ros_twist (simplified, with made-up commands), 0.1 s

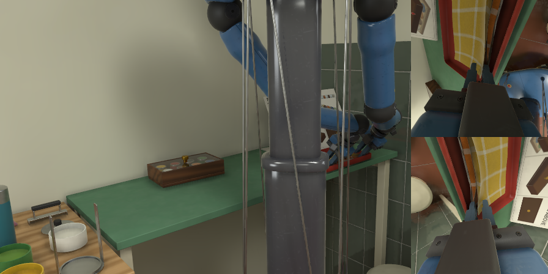R 616 -239 32, 40 47 -78, 52 59 62, 16. L 462 -103 33, 41 47 -78, -51 -59 -62, 16. Base. Camera -1232 -57 537, 94 26 -22, 25 -97 -6

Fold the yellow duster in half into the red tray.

right_twist: {linear: {x: -0.016, y: -0.025, z: 0.075}, angular: {x: -0.34, y: 0.26, z: -0.04}}
right_gripper: {position: 0.056}
left_twist: {linear: {x: -0.026, y: -0.023, z: 0.077}, angular: {x: -0.34, y: 0.29, z: 0.00}}
left_gripper: {position: 0.056}
cmd_vel: {linear: {x: 0.000, y: 0.000}, angular: {z: 0.00}}
